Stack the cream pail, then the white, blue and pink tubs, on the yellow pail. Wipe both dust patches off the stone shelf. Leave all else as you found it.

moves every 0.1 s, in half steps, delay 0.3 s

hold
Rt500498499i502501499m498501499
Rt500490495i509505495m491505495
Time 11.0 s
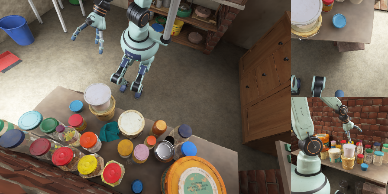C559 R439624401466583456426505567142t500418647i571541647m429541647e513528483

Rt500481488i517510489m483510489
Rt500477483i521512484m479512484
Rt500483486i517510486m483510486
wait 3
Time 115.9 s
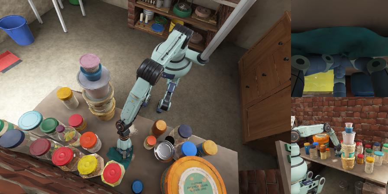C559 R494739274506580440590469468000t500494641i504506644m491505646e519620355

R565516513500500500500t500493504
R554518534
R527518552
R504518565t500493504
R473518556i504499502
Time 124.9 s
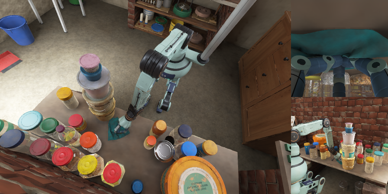C559 R477740318452579462522469407000t500496641i503508644m489505647e519605357

R453514485500520500500
R456514486500514500500
R470514490
R489514499
hold
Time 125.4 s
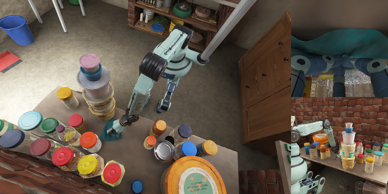C559 R464739313445579475499469405000t500496641i503508644m490505647e519610356

hold
R498494504t500486507i509501504m497502501
R502474506t500464510i528513507m478514504
R513454507t500449506i548524503m456526502
R524440512t500450500i549526498m453527498
R530446512t500466496
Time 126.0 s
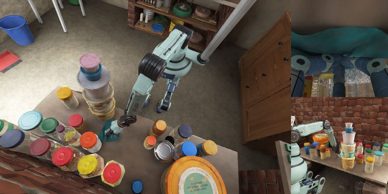C559 R463738313445580476498469405009t500488645i509508647m488506647e519607357

R527456512500502500500
R511456504497506500500
R494444495492512499500
R481424489488518497500
R473406485484522499500
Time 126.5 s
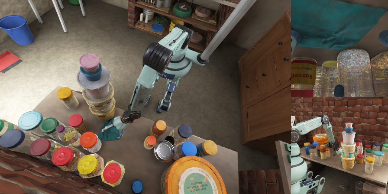C559 R470724316444579476497469405126t500429647i561536647m439535647e523592358

R471398485482522499500
R470396488482522499500
R470394488480522500500
R473394488481520502500
R473392491481518502500
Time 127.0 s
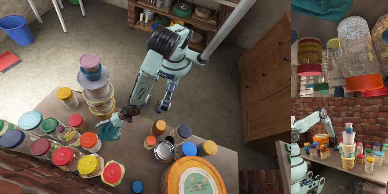C559 R464701313441577475480456412128t500428647i562536646m438536647e526575365

R474394492481518502500
R471396492482516503500
R468396492482512503500
R462396494482510503500
R457398493481508505500
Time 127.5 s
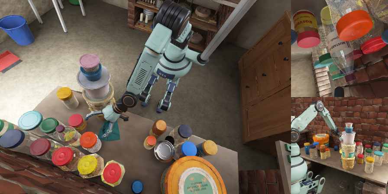C559 R456671310436571473466441427128t500428647i562536646m438536647e530560375

R454400493479506506500
R448402495479506506500
R444404495478504504500
R439408499478502504500
R434412506476502505500
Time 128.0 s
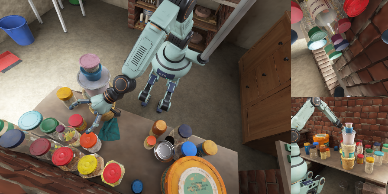C559 R445643308431564466463428442128t500428647i562536646m438536647e532551384

R430416511475502504500
R425420517473502501500
R421430525473502498500
R414444539471502495500
R411462551470504490500
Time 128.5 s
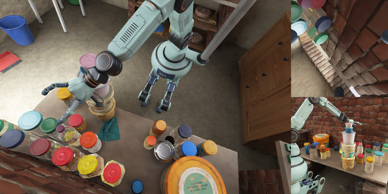C559 R427619310428553455464416460128t500428647i562536646m438536647e530548391

R415492560472506484500
R421518568474508479500
R431544571479510476500
R442560569482510476500
R454576568485510474500
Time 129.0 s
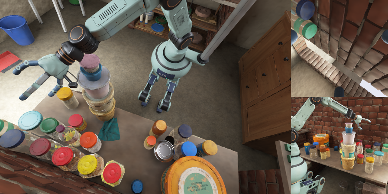C559 R405610323431547445453413485128t500428647i562536646m437536647e518551396

R466580564488512474500
R472584562489512476500
R476590561489512473500
R483594561492512473500
R491594557493514475500
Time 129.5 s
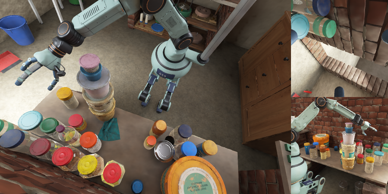C559 R392629341437554444433426503128t500428647i562536646m437536647e505560401

R494594555493514475500
R499594551495512476500
R503596550495514476500
R508598547496514475500
R510598545497512477500
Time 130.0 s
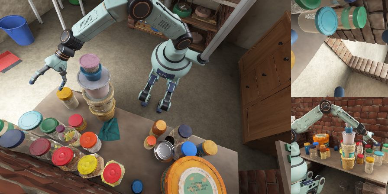C559 R388655357445564446419445517128t500428647i562536646m437536647e494570405

R512594541499512478500
R512580531499510483500
R509560518500506490500
R505532509501504494500
hold
